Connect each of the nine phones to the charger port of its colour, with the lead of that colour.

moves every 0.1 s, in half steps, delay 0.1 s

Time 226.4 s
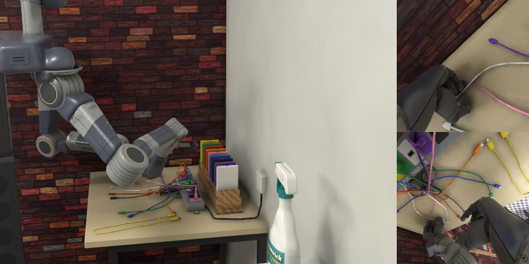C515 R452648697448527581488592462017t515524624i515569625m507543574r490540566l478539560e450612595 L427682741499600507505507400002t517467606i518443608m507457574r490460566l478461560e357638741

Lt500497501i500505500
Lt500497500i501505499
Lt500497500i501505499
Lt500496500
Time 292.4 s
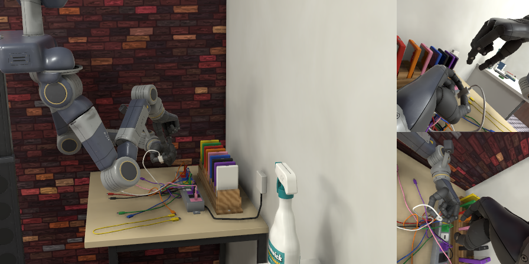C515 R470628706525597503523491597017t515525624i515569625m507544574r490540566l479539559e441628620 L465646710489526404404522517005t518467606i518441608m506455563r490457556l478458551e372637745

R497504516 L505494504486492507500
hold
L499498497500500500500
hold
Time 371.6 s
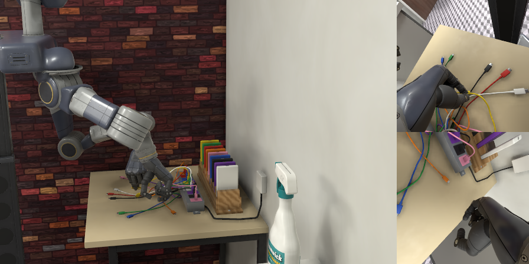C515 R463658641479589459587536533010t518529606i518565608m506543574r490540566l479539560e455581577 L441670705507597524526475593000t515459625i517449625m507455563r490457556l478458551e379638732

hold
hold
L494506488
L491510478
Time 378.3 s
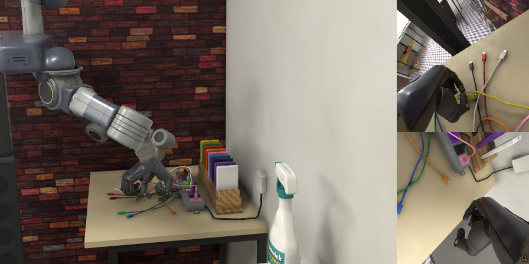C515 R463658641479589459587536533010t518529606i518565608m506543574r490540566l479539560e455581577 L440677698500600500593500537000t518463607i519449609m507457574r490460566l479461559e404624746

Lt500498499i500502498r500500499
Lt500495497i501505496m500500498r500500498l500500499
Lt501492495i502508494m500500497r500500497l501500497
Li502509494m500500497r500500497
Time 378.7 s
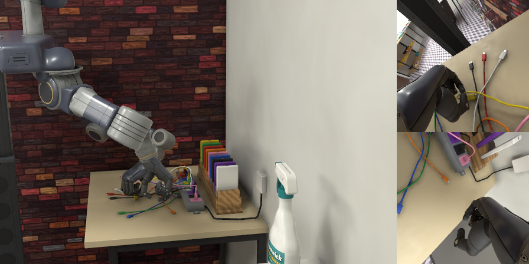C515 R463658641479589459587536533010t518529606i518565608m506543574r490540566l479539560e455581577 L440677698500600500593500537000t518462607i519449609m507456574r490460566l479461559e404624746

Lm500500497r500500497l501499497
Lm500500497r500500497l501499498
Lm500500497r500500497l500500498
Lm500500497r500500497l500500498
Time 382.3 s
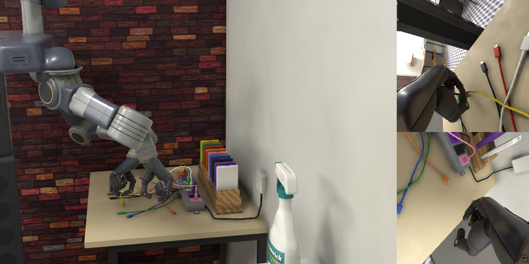C515 R463658641479589459587536533010t518529606i518565608m506543574r490540566l479539560e455581577 L432674689516590459593501538000t518461606i519451607m507455563r490457556l478458550e386629756

L511516523536500513500
L508518520536500513500
L507518517533500514500
L505516513528500511500
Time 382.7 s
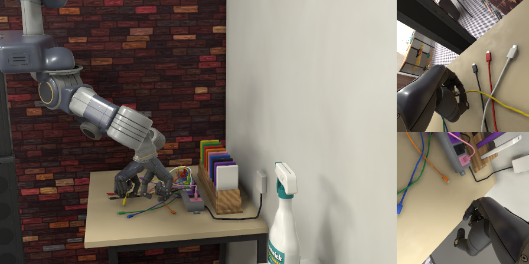C515 R463658641479589459587536533010t518529606i518565608m506543574r490540566l479539560e455581577 L434679695506599484593500538000t518461606i520451607m507455563r490457556l478458550e398624755

L504512511521500508500
L501506507512500503500
hold
hold
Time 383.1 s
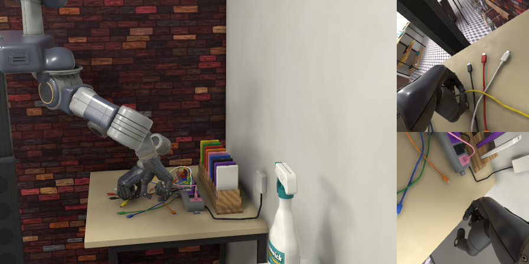C515 R463658641479589459587536533010t518529606i518565608m506543574r490540566l479539560e455581577 L435681698499600500593501538000t518461606i520451607m507455563r490457556l478458550e405621752

hold
hold
hold
Li501506496
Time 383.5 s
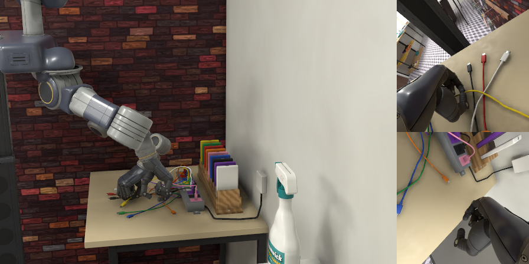C515 R463658641479589459587536533010t518529606i518565608m506543574r490540566l479539560e455581577 L435681698500600500593500538000t518461606i520451607m507455563r490457556l478458550e405621752

Lt500498498i500500498m500500502r500501502l500501501
Lt500506500i499489500m499501508r500502506l501501503
Lt499512501i497483501m499500508r500501506l501502507
Lt500513502i498483501m500501508r500502508l500501505
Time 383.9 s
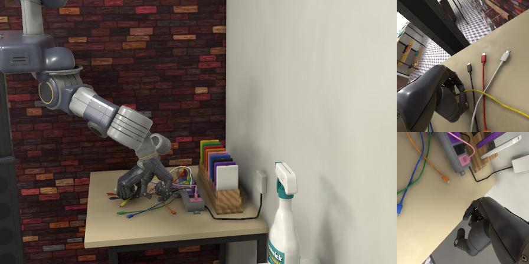C515 R463658641479589459587536533010t518529606i518565608m506543574r490540566l479539560e455581577 L435681698500600500593500538000t518462605i520449606m507456565r490458558l478459552e405621752

Lt500509502i498489501m500500505r500501505l500501503
Lt500503500i499496500r500501503l500500502
Lr500500501
Lr500500501l500500502
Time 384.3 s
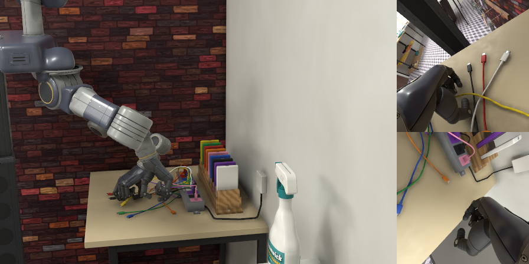C515 R463658641479589459587536533010t518529606i518565608m506543574r490540566l479539560e455581577 L435681698500600500593500538015t517474607i517432608m506456574r490460565l478461557e405621752

hold
L497496501
L497490501l501500501
L498484499
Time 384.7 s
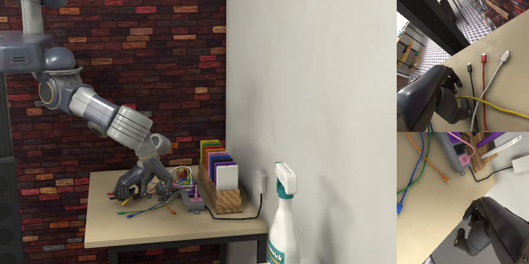C515 R463658641479589459587536533010t518529606i518565608m506543574r490540566l479539560e455581577 L435681698500600500593500538015t517474607i517432608m506456574r490460566l478461559e404621752

L495476491
L490468480500504500500
L482466458500518500500
L478470443500532500500e542482467
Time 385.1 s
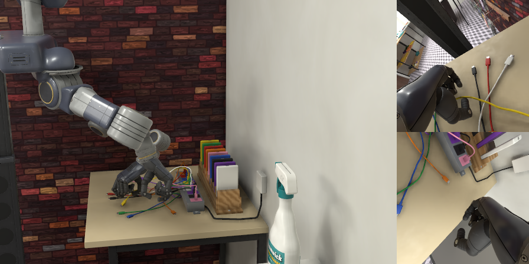C515 R463658641479589459587536533010t518529606i518565608m506543574r490540566l479539560e455581577 L435676695500600500593500537015t517474607i517432608m506456574r490460566l479461560e405621752

L480480448500538500500e544478463
L486490464500536500500
L493498483500522500500
hold
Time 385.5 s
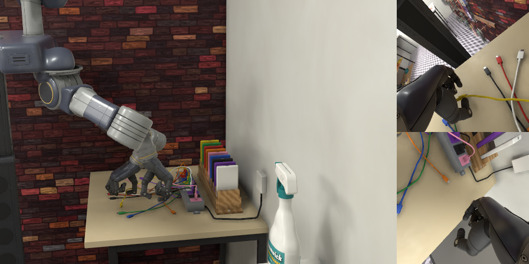C515 R463658641479589459587536533010t518529606i518565608m506543574r490540566l479539560e455581577 L431672685500600500599500512015t517474607i517432608m506456574r490460566l479461560e413617744

hold
hold
hold
L498484499499486497500e501494516
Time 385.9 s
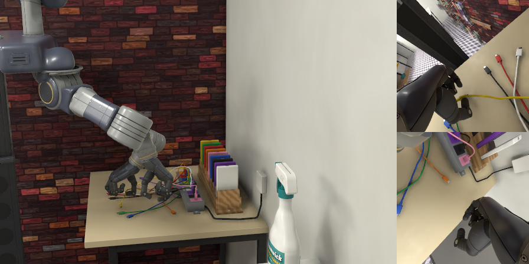C515 R463658641479589459587536533010t518529606i518565608m506543574r490540566l479539560e455581577 L431672685500600500600500509015t517474607i517432608m506456574r490460566l479461560e414617743

L499470497501470494500e500488529
L499464497502464492500e492494530
L497466496501464494500e487502523
L497466496503464495500
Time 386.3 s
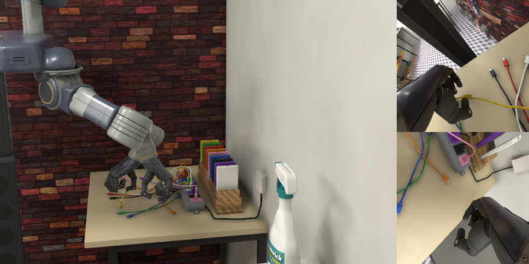C515 R463658641479589459587536533010t518529606i518565608m506543574r490540566l479539560e455581577 L431667684503600501597496526015t517474607i517432608m506456574r490460566l479461560e413615748

L500468496503468495500
L499480497500480496500
hold
hold
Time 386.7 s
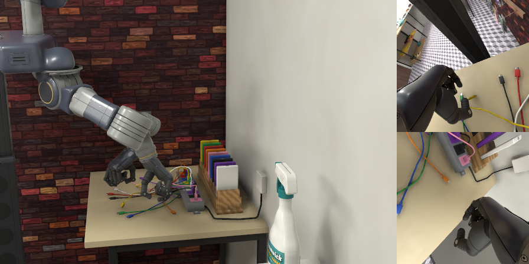C515 R463658641479589459587536533010t518529606i518565608m506543574r490540566l479539560e455581577 L432661683507600504588493546015t517474607i517432608m506456574r490460566l479461560e410617751

hold
hold
hold
hold
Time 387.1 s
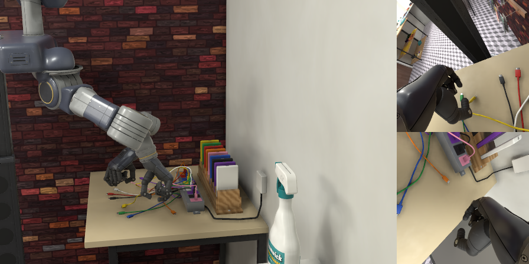C515 R463658641479589459587536533010t518529606i518565608m506543574r490540566l479539560e455581577 L432661683507600503588493547015t517474607i517432608m506456574r490460566l479461560e410617751

hold
hold
hold
hold
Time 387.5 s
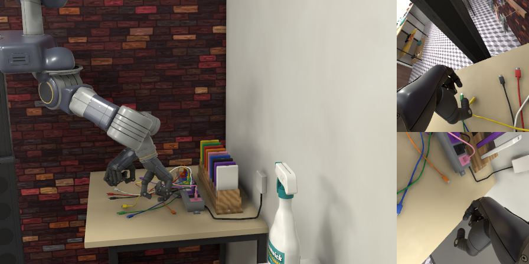C515 R463658641479589459587536533010t518529606i518565608m506543574r490540566l479539560e455581577 L432661683507600503588493547015t517474607i517432608m506456574r490460566l479461560e410617751

hold
hold
hold
hold
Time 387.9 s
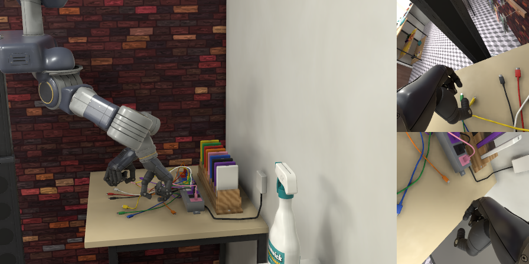C515 R463658641479589459587536533010t518529606i518565608m506543574r490540566l479539560e455581577 L432661683507600503588493547015t517474607i517432608m506456574r490460566l479461560e410617751

hold
B501501504
B505504516
B510507528
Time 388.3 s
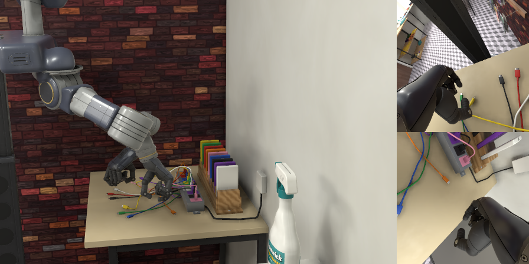C515 R464658642479589459587536534010t518529606i518565608m506543574r490540566l479539560e455581577 L432661684507600504588492547015t517474607i517432608m506456574r490460566l479461560e410617752

B511507531
B507505521
hold
hold
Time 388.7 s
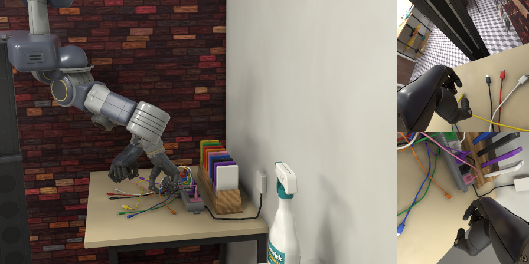C515 R468659655482589457584537540010t518529606i518565608m506543574r490540566l479539560e465581589 L433661694506600503584493554015t517474607i517432608m506456574r490460566l479461560e406617759

hold
hold
hold
hold
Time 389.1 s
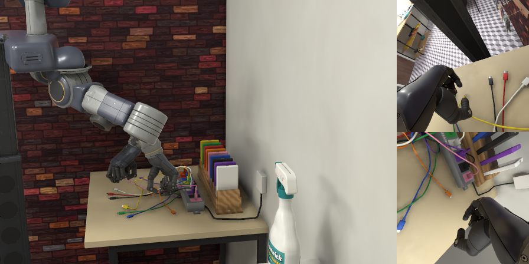C515 R467658652482589458584536540010t518529606i518565608m506543574r490540566l479539560e464581588 L432661692506600504584492553015t517474607i517432608m506456574r490460566l479461560e406617759

hold
hold
hold
hold
